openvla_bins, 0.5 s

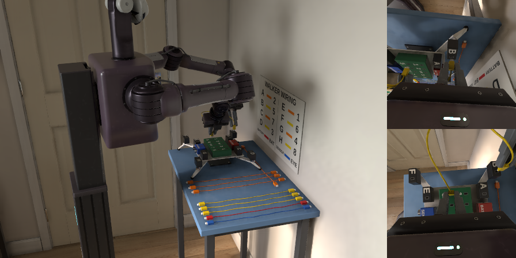R 87 13 1702, -11 57 81, 97 -11 21, 12. L 194 -24 1798, 14 98 -16, 97 -10 21, 12. Base. Camera 789, -2 -92 -38

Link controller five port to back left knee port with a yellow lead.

127 140 131 128 130 129 0 127 139 132 128 126 128 0 128 128 128
